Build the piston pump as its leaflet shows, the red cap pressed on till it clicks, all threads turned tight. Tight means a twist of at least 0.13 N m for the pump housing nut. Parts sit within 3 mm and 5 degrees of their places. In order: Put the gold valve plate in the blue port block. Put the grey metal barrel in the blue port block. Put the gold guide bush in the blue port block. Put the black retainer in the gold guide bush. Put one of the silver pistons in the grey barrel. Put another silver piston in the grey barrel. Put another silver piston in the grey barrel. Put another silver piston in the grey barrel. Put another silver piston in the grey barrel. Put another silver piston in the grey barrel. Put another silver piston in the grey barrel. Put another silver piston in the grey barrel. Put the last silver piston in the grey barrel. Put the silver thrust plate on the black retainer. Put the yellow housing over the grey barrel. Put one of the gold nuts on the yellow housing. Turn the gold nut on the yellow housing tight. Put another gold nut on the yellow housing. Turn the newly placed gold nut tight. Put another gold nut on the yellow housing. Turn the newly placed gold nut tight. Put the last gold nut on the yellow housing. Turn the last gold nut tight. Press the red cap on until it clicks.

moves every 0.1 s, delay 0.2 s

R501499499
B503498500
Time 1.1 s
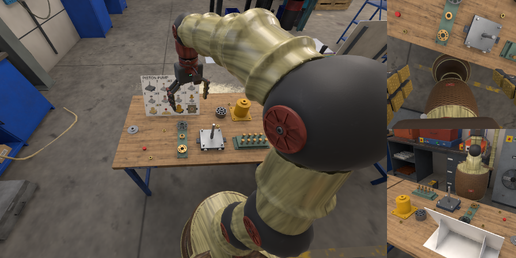C552 R497612371501600500591500541132e535529275

B510494500
R502498501 B520487500
B528481500
B535477500
B537476500
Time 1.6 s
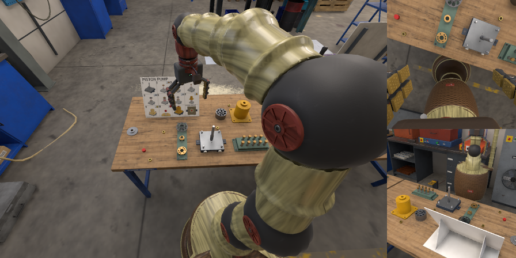C552 R497612373501600501591499541132e535529276

B537476500
B533479500
B526483500
B516489500
hold
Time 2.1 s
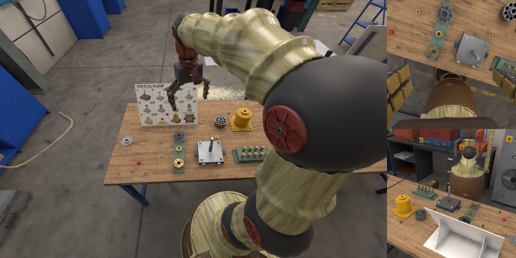C552 R497612371501600500591500541132e535529273

hold
hold
hold
hold
hold
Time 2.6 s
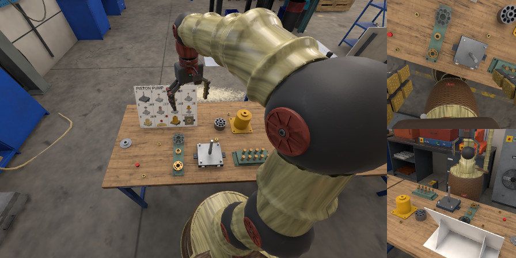C552 R497612371501600500591499541132e535529274

hold
hold
hold
hold
R500505498499500500460
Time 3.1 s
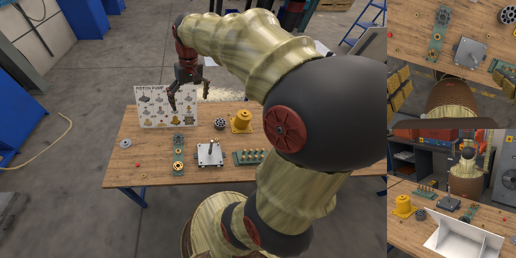C552 R497612371501600500591499541132e535529275

R498513496499500500460
R495528493498500500460
R492539489497500499500
R490549487496501498460
R489553486495501498465
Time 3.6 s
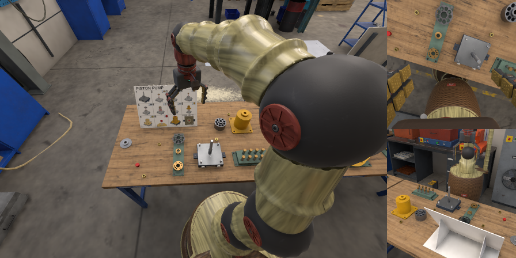C552 R495620370501600498591500540126e534529276

R488555486495500499500
R488555486495500499500
R489553486496500499500
R489554485496501499500
R489554485496501499500
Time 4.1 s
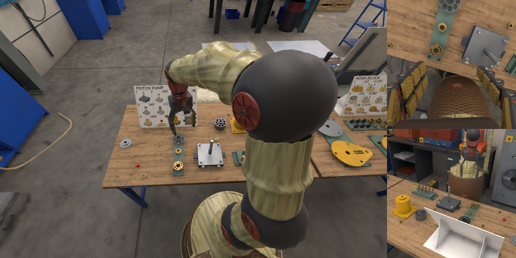C552 R489647363505599489592500540088e529532285

R489555486496500499500
R489554487496500499500
R489554486496501499500
R489553486496501499500
R490551487496500499500
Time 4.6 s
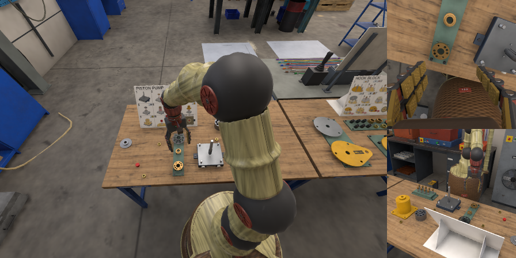C552 R483675357508598482592500539088e520539298

R491544489496500499500
R493535491
R495523493499500500500
R498513495499500500500
R500505498
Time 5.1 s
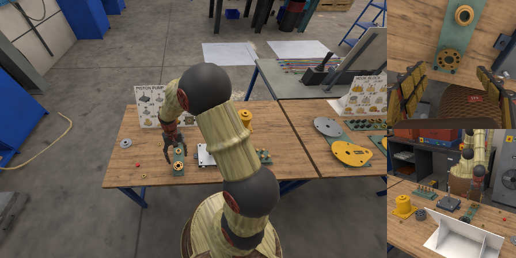C552 R478698351511596475592500538088e509550311

hold
hold
hold
hold
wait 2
R502497499
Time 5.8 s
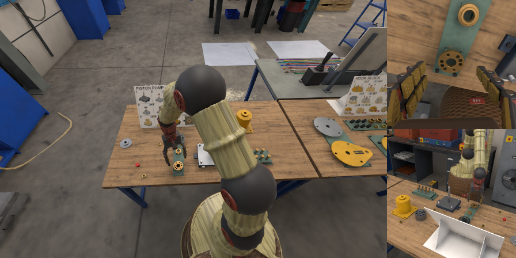C552 R477701350511596474592500538088e507553314

hold
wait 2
R502503497500500500486
R503508495
R504516492
R504520493
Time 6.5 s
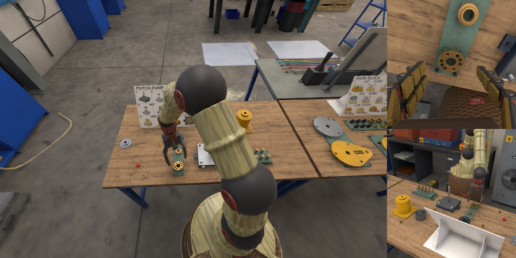C552 R477701350511596474592500538088e507552314

R503520494
R502515498
R501510499
R501507500501500501476
R501503499
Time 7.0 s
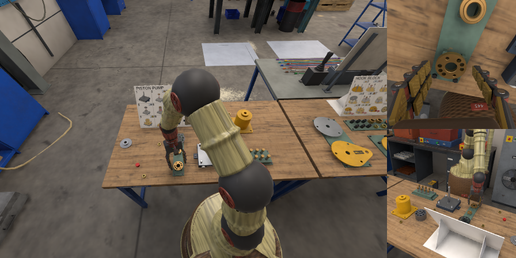C552 R478710347511596474592500538074e504557317

hold
hold
hold
R502493500500501500500
R503486501500502500500
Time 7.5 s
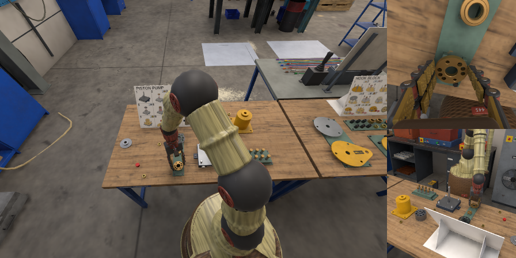C552 R478713347510596475592500538057e503558318

R508473503500505500490
R515463505500507500500
R522455508500510500500
R527452509499512500500
R528450511499513500500
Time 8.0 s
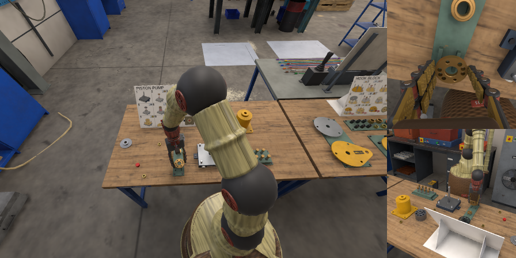C552 R481704349509596475594500533057e509552314

R530451511499513499500
R533454512499513499500
R537458514500513499500
R542464517500514499500
R547471518500514499500
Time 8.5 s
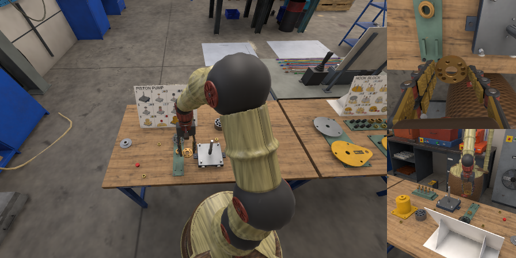C552 R495681354502596473599501512057e523541303

R550480519499514499500
R550487519499513499500
R544495516500511499500
R535499513500509499500
R524500508500506499500
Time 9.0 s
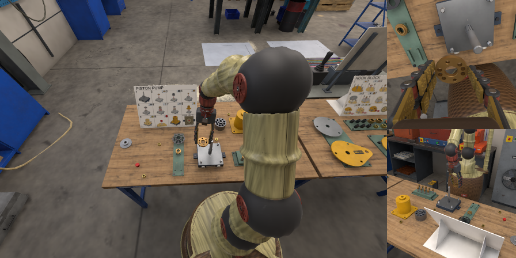C552 R517668363495596472599501487057e534538300

R515500505500503499500
R507499502501501499500
R502499500
hold
hold
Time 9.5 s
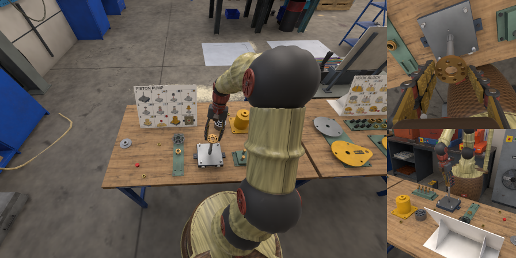C552 R528669367493596473598500478057e537539302

hold
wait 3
R499498498
hold
hold
hold
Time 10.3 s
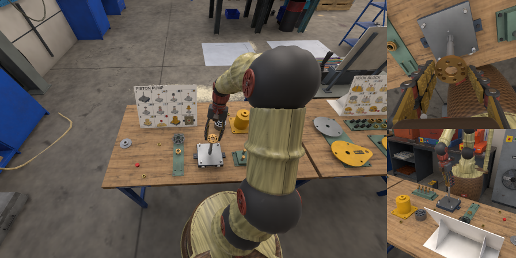C552 R528669367494596473598500478057e537539302

R500502500
R500506499
R500509499
R500509499
R500509499
R500511498
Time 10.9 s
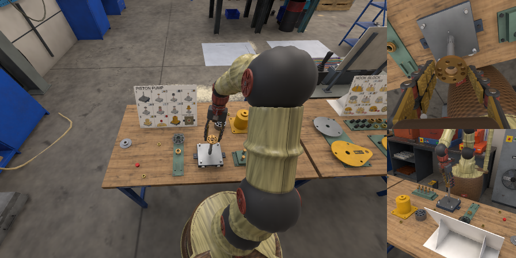C552 R528671367494596473598500478057e537539303

R501519498
R501527498
R500532499
R500533500
R500534499
